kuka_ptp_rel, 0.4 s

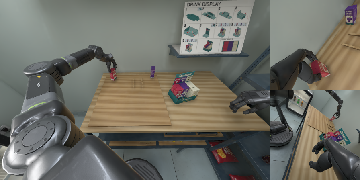R joints 85 24 -62 30 102 -103 -96, 587 -247 134, 0 -1 -100, -26 97 -1, 31, tips 15 24 124, 24 70 126, 7 70 126, -10 40 66, -22 39 60. L joints 90 76 -90 69 87 -51 5, 520 602 121, 0 0 -100, -98 -19 0, 43, tips 15 -16 124, 24 -74 125, 7 -74 126, -10 -41 57, -21 -41 52. Torso joints 309. Base. Head 35 43. Camera 76 49 543, 58 41 -70, 57 -82 -2

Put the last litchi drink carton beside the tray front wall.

R: PTP_REL {A1 0.00, A2 -0.12, A3 -0.03, A4 -0.27, A5 -0.03, A6 0.01, A7 -0.16}
R: GRIP(30.9)
L: PTP_REL {A1 4.25, A2 1.31, A3 -0.24, A4 14.21, A5 -5.68, A6 -4.21, A7 7.00}
L: GRIP(28.3)
